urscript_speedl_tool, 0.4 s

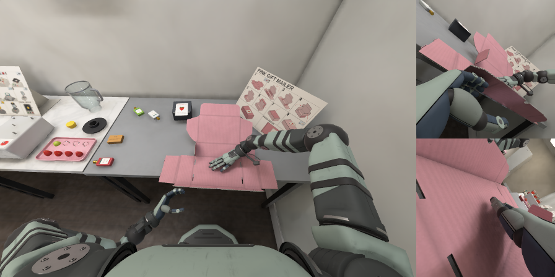R 94 678 339, -16 99 -3, -94 -16 -29, 25, tips 46 87 63, 23 120 82, 4 130 84, -15 121 83. L -110 615 153, 99 -7 11, 11 -7 -99, 62, tips 13 -2 104, 18 -77 105, 4 -78 105, -11 -77 102. Base. Head 0 52. Camera 1454, 0 79 62, 100 0 0

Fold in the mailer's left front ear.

speedl(in_tool([0.000, 0.001, 0.000, 0.00, 0.00, 0.00]), a=5) # right
rq_move(224) # right
set_thumb([0.000, 0.000, 0.000]) # right
set_index([0.000, 0.000, 0.000]) # right
set_middle([-0.002, -0.003, 0.002]) # right
set_ring([0.000, 0.000, -0.003]) # right
speedl(in_tool([-0.004, -0.027, -0.050, 0.13, -0.21, 0.01]), a=5) # left
rq_move(61) # left
set_thumb([0.000, 0.000, 0.000]) # left
set_index([0.000, 0.000, 0.000]) # left
set_middle([0.000, 0.000, 0.000]) # left
set_ring([0.000, 0.000, 0.000]) # left
set_base([0.000, 0.000, 0.000])
set_head([0.00, 0.00])
